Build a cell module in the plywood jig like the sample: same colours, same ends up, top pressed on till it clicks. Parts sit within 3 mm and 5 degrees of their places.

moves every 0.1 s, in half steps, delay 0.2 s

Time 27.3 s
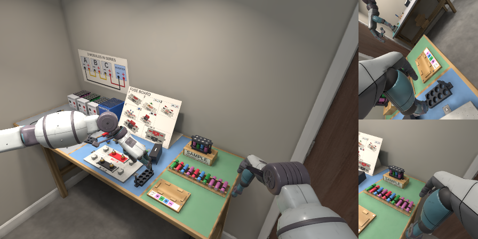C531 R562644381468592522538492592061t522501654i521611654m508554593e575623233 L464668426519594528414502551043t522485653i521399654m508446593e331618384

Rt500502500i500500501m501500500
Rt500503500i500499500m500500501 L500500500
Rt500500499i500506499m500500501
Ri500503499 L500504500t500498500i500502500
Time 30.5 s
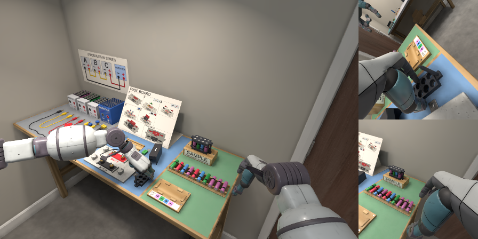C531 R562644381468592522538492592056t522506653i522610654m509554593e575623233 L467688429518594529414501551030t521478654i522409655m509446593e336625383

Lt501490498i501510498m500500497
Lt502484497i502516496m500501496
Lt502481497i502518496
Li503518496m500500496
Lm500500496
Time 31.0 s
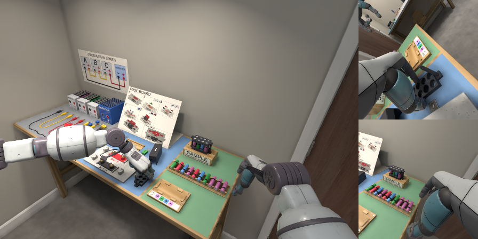C531 R562644381468592522538492592056t522506653i522610654m509554593e575623233 L467688429518594529414501551027t521476653i522411655m509446591e336625382

Lm500500496
Lm500500496
hold
L500498500m500500496
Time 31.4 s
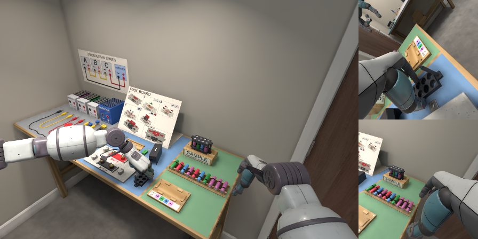C531 R562644381468592522538492592056t522506653i522610654m509554593e575623233 L467688429518594529414501551026t521476653i522412654m509446586e336625382

L500484500
L500466500m500499497
L501438502
L503422498500496500500
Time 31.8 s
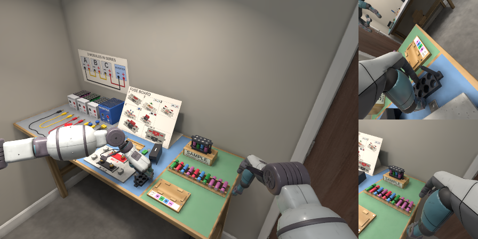C531 R562644381468592522538492592056t522506653i522610654m509554593e575623233 L467687429518594529414501551026t521475653i523412655m509446581e336625383

L513430491500484500500m500499498
L523456483498470501500
L529482479497462499500
L529494479499460498500
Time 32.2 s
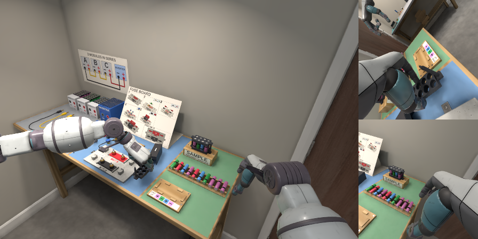C531 R562644381468592522538492592056t522506653i522610654m509554593e575623233 L468672428516594530410501544027t521475653i523412655m509445579e334620385

L529500479500460500500
L529498479500460500500
L532498480502460499500
L531502478502460499500
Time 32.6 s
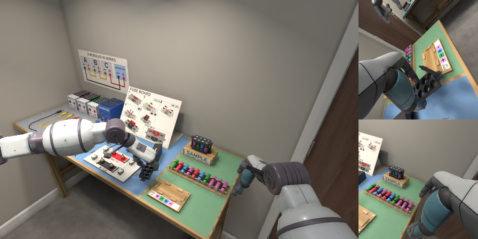C531 R562644381468592522538492592056t522506653i522610654m509554593e575623233 L473671425508594532402501521027t521475653i523412655m509444578e336622384

L531502478500460500500
L530500481500460500500
L530500481501460502500
L531502478501460502500t503482496
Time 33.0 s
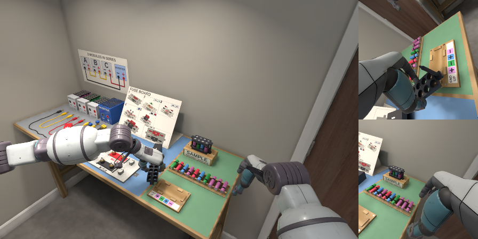C531 R562644381468592522538492592056t522506653i522610654m509554593e575623233 L479671420499594533400502492027t521475653i523412655m509444578e342629383

L532500480501460502500
L530500481501460502500e564534492
L530500481501460502500e566530491
L530502481501460502500e569530489
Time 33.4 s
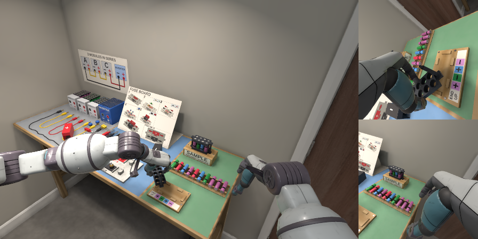C531 R562644381468592522538492592056t522506653i522610654m509554593e575623233 L485670416489595530408502461027t522475653i523412655m509444578e357639380

L530500481500460500500
L530502481501460502500
L530502481501460502500
L530504481499460503500
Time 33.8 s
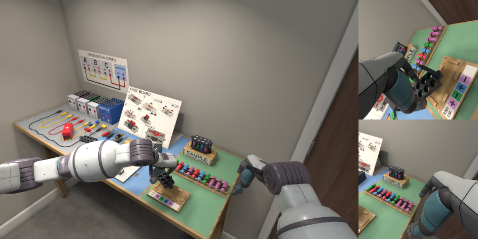C531 R562644381468592522538492592056t522506653i522610654m509554593e575623233 L490671413482595526421502439027t522475653i523412655m509444578e367644378

L527520483499464503500
L522536486501470502500
L512546490501482502500
L506542494e508510490
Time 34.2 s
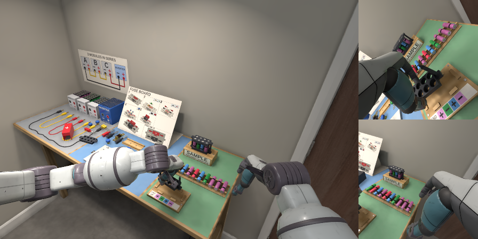C531 R562644381468592522538492592056t522506653i522610654m509554593e575623233 L496672409475595520441501420027t522475653i523412655m509444578e382649374

L500524500
L498508501500500500500
hold
hold
